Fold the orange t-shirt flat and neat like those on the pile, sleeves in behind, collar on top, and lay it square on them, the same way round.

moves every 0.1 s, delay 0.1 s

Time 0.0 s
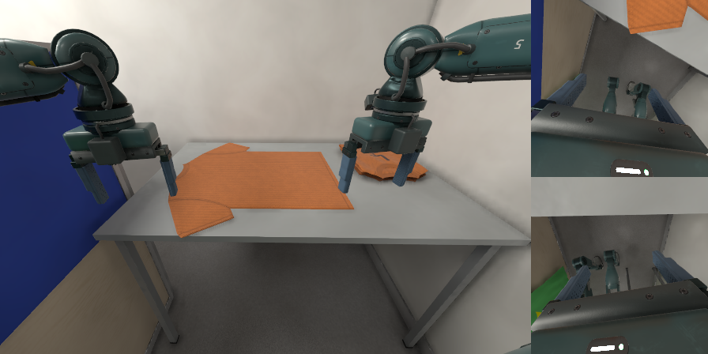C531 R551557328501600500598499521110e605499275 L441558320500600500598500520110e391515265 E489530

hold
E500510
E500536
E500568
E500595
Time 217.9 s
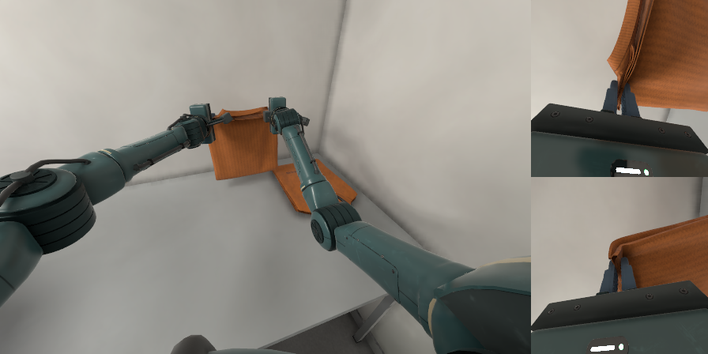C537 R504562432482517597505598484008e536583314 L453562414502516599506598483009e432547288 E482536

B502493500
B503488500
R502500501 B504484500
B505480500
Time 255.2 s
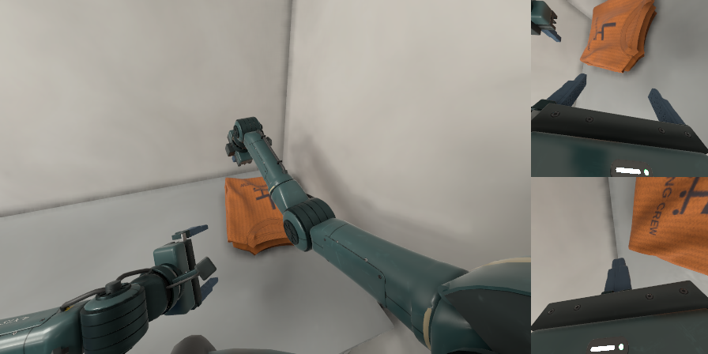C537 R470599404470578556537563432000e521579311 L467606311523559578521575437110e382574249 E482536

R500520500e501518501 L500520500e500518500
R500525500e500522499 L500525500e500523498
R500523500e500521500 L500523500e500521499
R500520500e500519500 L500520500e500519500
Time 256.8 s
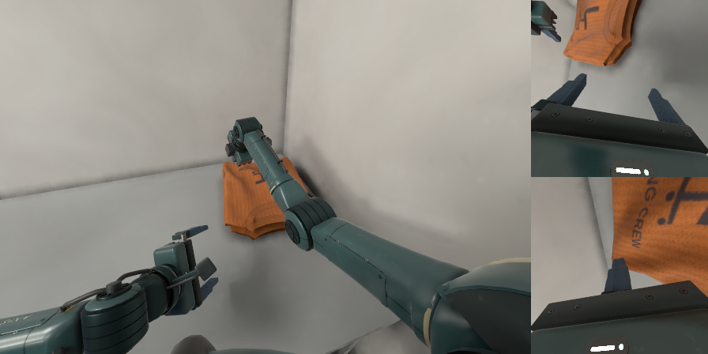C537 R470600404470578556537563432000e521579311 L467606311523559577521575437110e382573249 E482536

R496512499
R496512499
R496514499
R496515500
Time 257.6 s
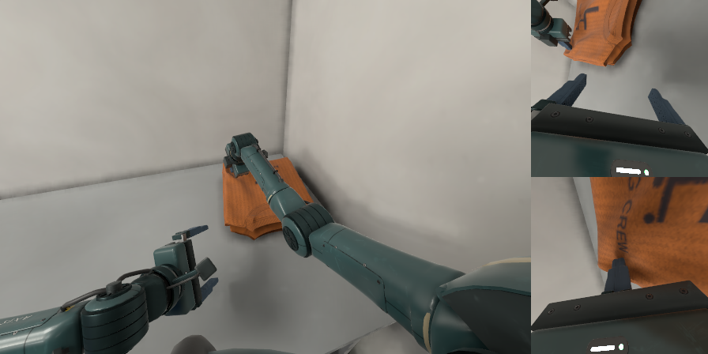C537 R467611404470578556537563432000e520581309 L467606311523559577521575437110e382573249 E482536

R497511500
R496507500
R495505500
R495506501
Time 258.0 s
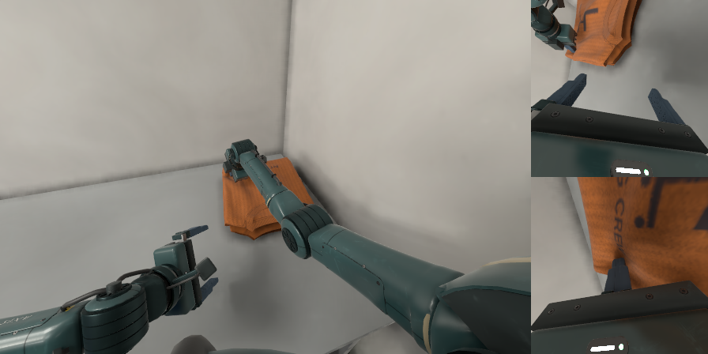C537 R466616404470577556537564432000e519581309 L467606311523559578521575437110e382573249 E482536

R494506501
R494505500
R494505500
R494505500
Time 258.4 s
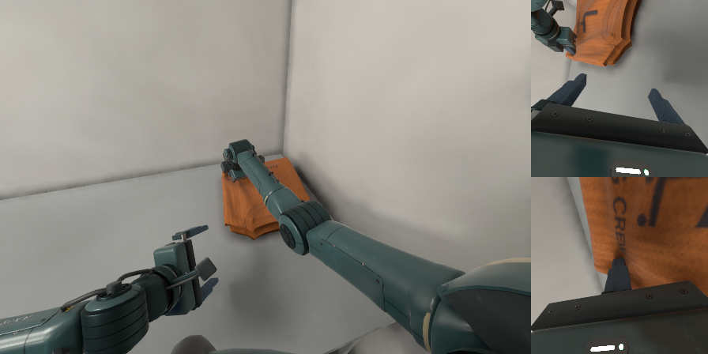C537 R464616405470577556537564433000e518578310 L467606311523559578521575437110e382573249 E482536

R494505499
hold
hold
hold
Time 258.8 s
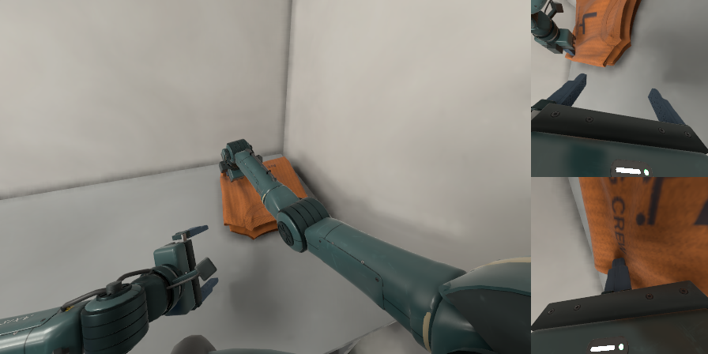C537 R463616405470577556537564433000e517577310 L467606311523559578521575437110e382573249 E482536

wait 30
R499503499
R499500499
R499496499
R499491499
R499487500
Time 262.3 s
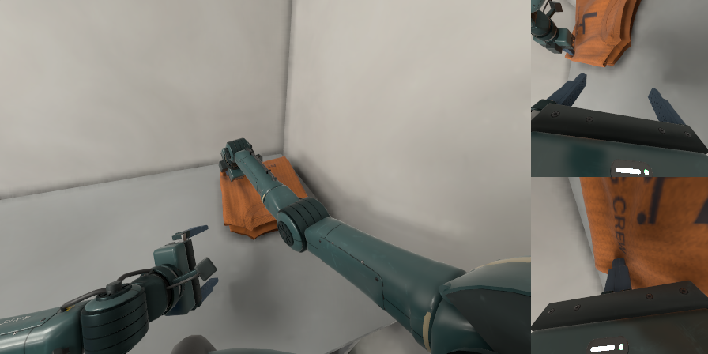C537 R463614404470578556537563432000e517577310 L467606311523559577521575437110e382573249 E482536

R500484500
R501482500
R502481499
R503480499
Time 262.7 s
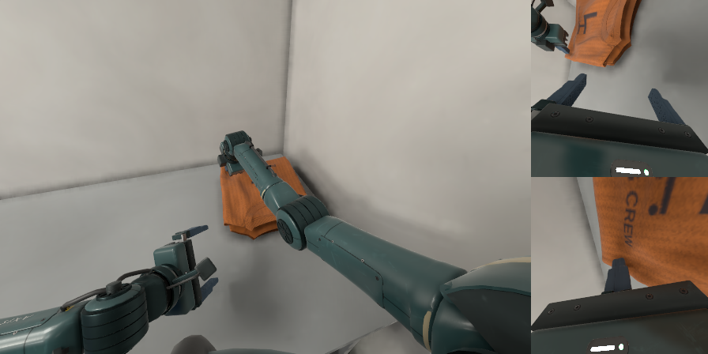C537 R462608404470578556537563432000e517576310 L467606311523559577521575437110e382573249 E482536

R504481498
R504482497
R503483497
R503485498
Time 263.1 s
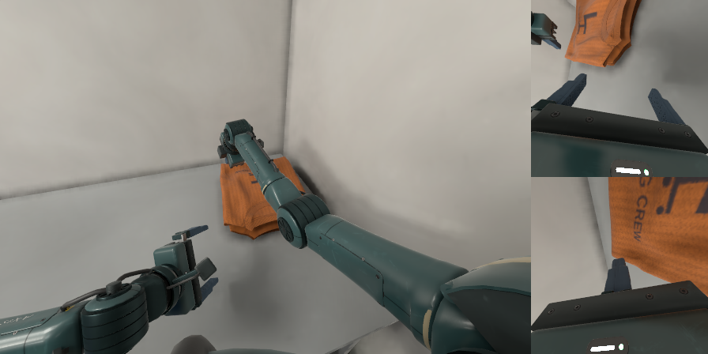C537 R464600403470577556537563432000e518576311 L467606311523559577521575437110e382573249 E482536

R502487499
R501493499
hold
hold
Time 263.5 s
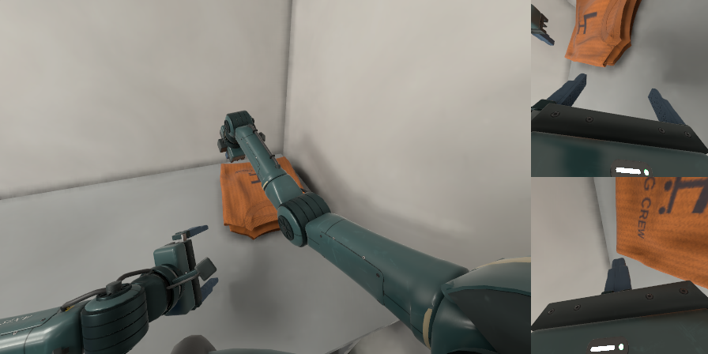C537 R465594403470578556537563432000e518575311 L467606311523559577521575437110e382573249 E482536

hold
R500499500 L500498500
R500494500e502494501 L500494500e499494499
R500487500e502487501 L500487500e499487499
R500480500e501481501 L500481500e500481499
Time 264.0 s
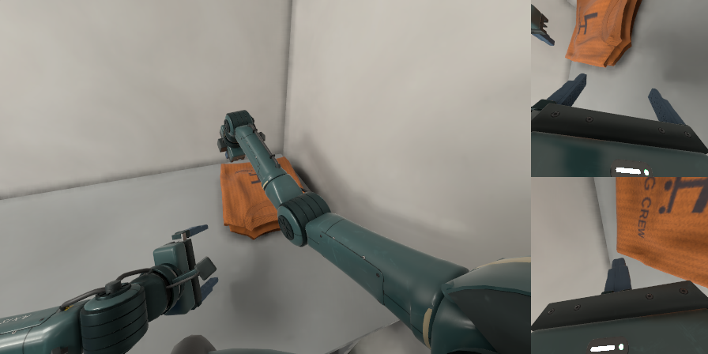C537 R465594403470578556538563432000e518574311 L467606311523559577521575437110e382572249 E482536

R500476500e500478501 L500476500e499477500
R501473500e499476501 L500473500e499475501
R501475500e499477501 L500475500e499476501
R500479500e500479500 L500480500e500479500
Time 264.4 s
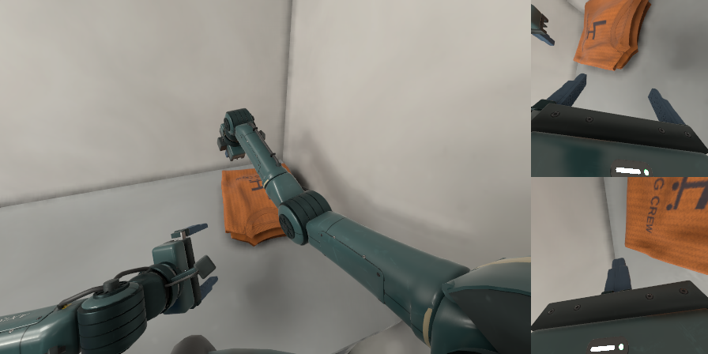C537 R465593403470578556537563432000e518574311 L467604311523559577521575437110e382572249 E482536

R499480500e500479500 L500480500e500480499
R500480500e500479500 L500479500e500479499
R500478500e500478500 L500478500e500478500
R500479500e500479500 L500479500e500478500
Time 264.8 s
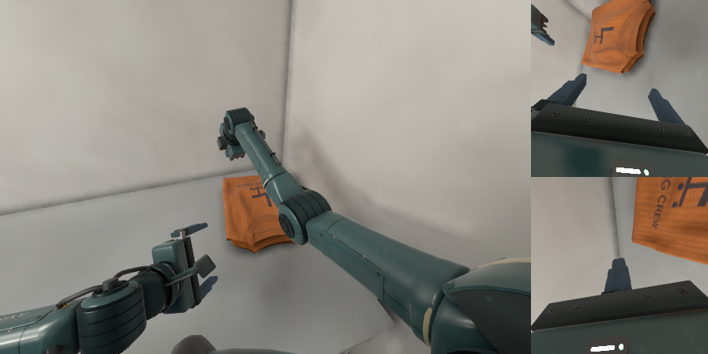C537 R465593403470578556537563432000e518574311 L467604311523559577521575437110e382572249 E482536

R500478500e500478500 L500479500e500478500
R500479500e500478500 L500479500e500478499
R500480500e500479500 L500480500e500479499
R500485500e500481499 L500484500e500481498
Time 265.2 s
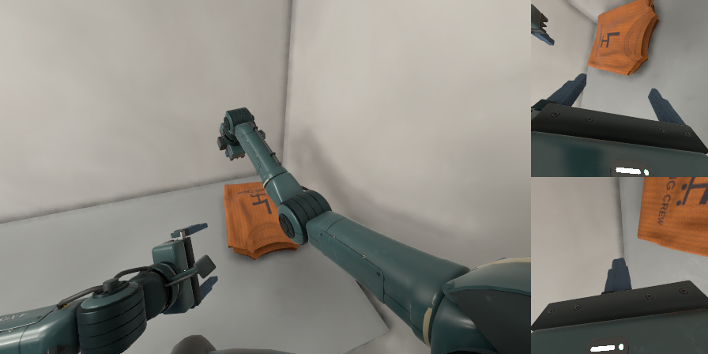C537 R465593403470578556537563432000e518573311 L467604311523559577521575437110e382571249 E482536

R500491500e500488499 L500491500e500488498
hold
hold
hold
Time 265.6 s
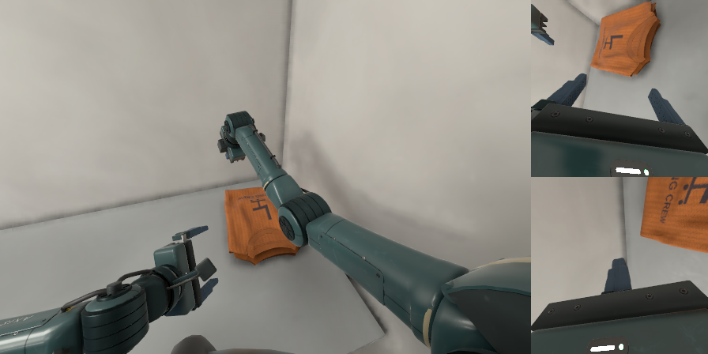C537 R465595403470578555537563432000e518575311 L467606311523559577521575437110e382573249 E482536

hold
hold
R505500495499500500510
R511501490499500500511
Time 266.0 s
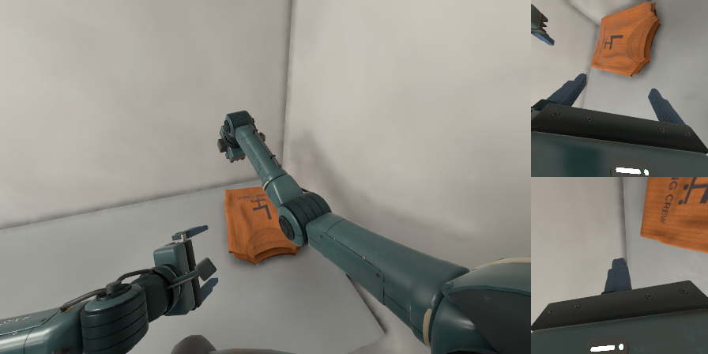C537 R465595403470578555537563432000e518576311 L467606311523559577521575437110e382573249 E482536

R516503487499501500500
R518504485499502499512
R520504482
R521505480500502499510
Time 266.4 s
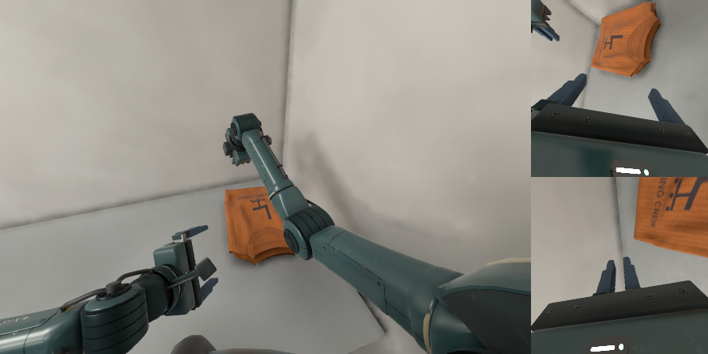C537 R472596396471579555537562430019e522586307 L467606311523559577521575437110e382573249 E482536

R522506479499502499500
R524507477499503498512
R526507476499503498500
R526508474499503498513
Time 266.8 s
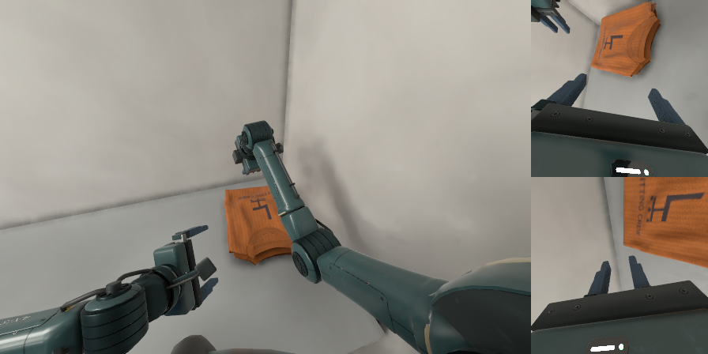C537 R482598387475579555535561429040e527597301 L467606311523559577521575437110e382573249 E482536

R527508473499503499500
R527509472499503499514e517522483
R527509471499503498500
R527510471499503498513
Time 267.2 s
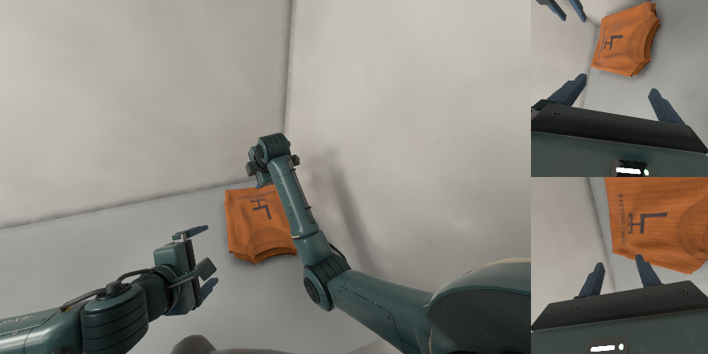C537 R492601376478580556534560427059e532604295 L467606311523559577521575437110e382573249 E482536

R526510470499503498500
R526511470499503498510
R525511470499503498500
R524512470498503498508
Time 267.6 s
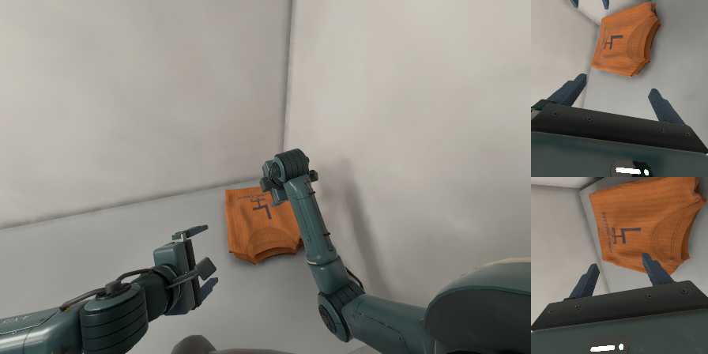C537 R504605363482581556532558425081e539612285 L467606311523559577521575437110e382573249 E482536

R523512471e518513476
R522512472499503499507e519512475
R521512473499503499500
R520512474499503498506
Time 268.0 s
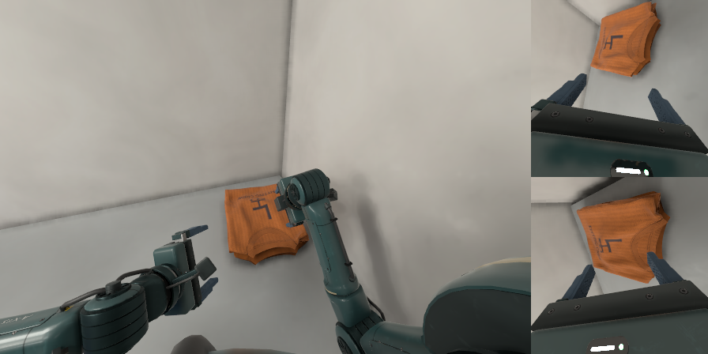C537 R515611349486582555530557423096e548620271 L467606311523559577521575437110e382573249 E482536

R518512475
R516511477499502499505
R514510479499502499500
R513509481499502499503
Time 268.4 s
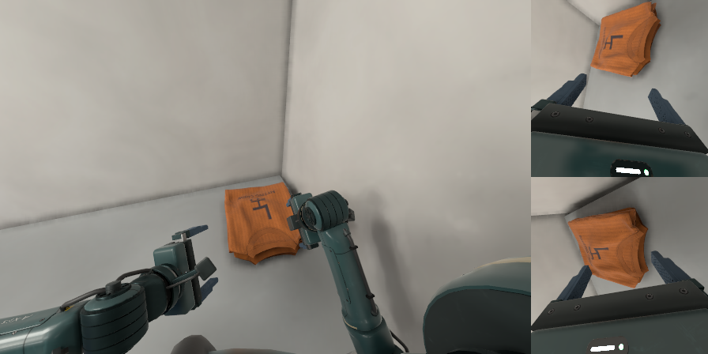C537 R523615338490583555528555422107e554622260 L467606311523559577521575437110e382573249 E482536

R511507484499502499500
R509506487
R505504493
hold
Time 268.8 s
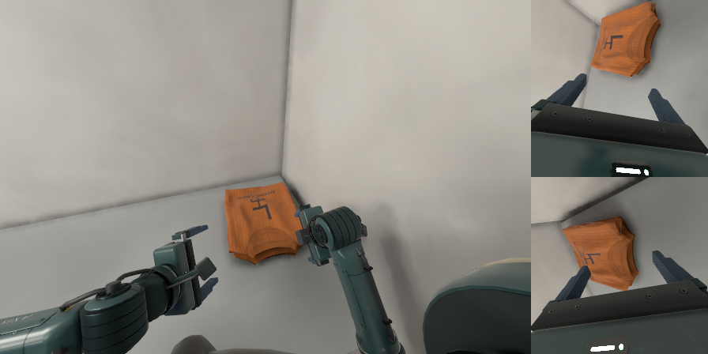C537 R527618332492584554527554421110e557623253 L467606311523559577521575437110e382573249 E482536

R500500500
hold
hold
hold
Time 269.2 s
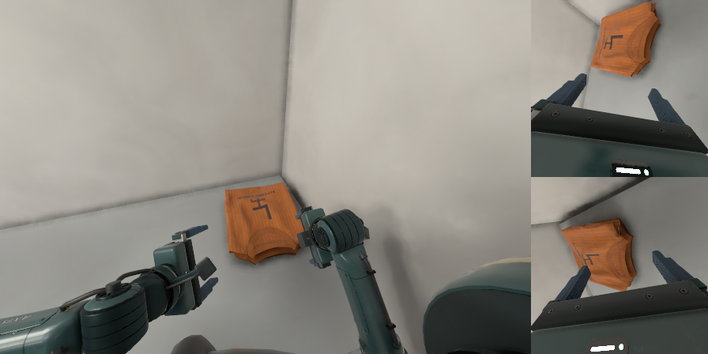C537 R528619332492584554527554421110e557623253 L467606311523559577521575437110e382573249 E482536

hold
hold
hold
hold
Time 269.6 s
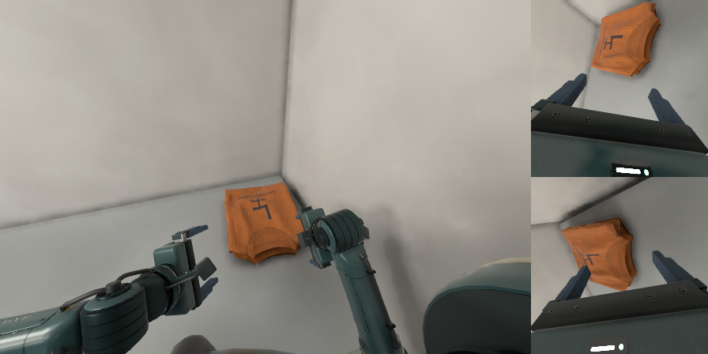C537 R528619332492584554527554420110e557623253 L467606311523559577521575437110e382573249 E482536

done
